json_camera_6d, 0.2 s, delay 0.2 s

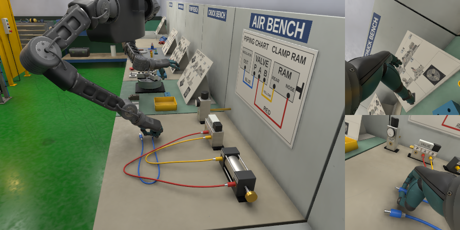R -93 98 1130, -4 71 70, 99 -5 11, 1, tips 19 34 106, 18 57 108, 6 43 66, -10 41 58. L -11 -264 1509, 46 42 78, -83 52 21, 96, tips 15 12 123, 21 -106 124, 4 -106 125, -13 -107 122. Base. Camera 1445, 1 -90 -44
{"right": {"position": [-0.093, 0.098, 1.130], "rotation": [-0.113, -0.702, 0.703, 0.993, -0.054, 0.106], "gripper": 0.001, "thumb": [0.019, 0.034, 0.106], "index": [0.018, 0.057, 0.108], "middle": [0.006, 0.043, 0.066], "ring": [-0.010, 0.041, 0.058]}, "left": {"position": [-0.011, -0.264, 1.509], "rotation": [0.324, 0.742, -0.587, -0.825, 0.525, 0.208], "gripper": 0.096, "thumb": [0.015, 0.012, 0.123], "index": [0.021, -0.106, 0.124], "middle": [0.004, -0.106, 0.125], "ring": [-0.013, -0.107, 0.122]}, "base": [0.000, 0.000, 0.000]}

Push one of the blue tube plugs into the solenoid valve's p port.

{"right": {"position": [-0.070, 0.063, 1.117], "rotation": [0.081, -0.729, 0.680, 0.995, 0.014, -0.103], "gripper": 0.000, "thumb": [0.020, 0.055, 0.092], "index": [0.024, 0.034, 0.091], "middle": [0.006, 0.044, 0.064], "ring": [-0.010, 0.042, 0.056]}, "left": {"position": [-0.012, -0.264, 1.509], "rotation": [0.324, 0.742, -0.587, -0.825, 0.525, 0.208], "gripper": 0.096, "thumb": [0.015, 0.012, 0.123], "index": [0.021, -0.106, 0.124], "middle": [0.004, -0.106, 0.125], "ring": [-0.013, -0.107, 0.122]}, "base": [0.000, 0.000, 0.000]}
